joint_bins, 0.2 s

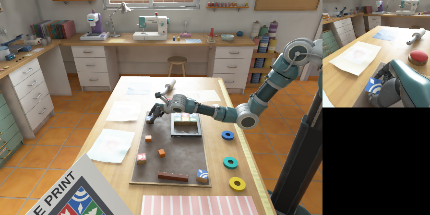R joints 9 18 58 83 -30 -62 94, 303 -730 35, 44 -44 -78, -71 -70 -1, 23, tips 15 20 125, 15 72 126, 6 44 74, -10 40 66, -21 39 59. Torso joints 778. Base. Camera 1010 -97 702, -66 -52 -54, -61 79 -2

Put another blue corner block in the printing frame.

128 128 128 130 128 126 127 19 129 135 126 129 121 125 128 128 126 128 128 126 128 128 127 128 128 128 128
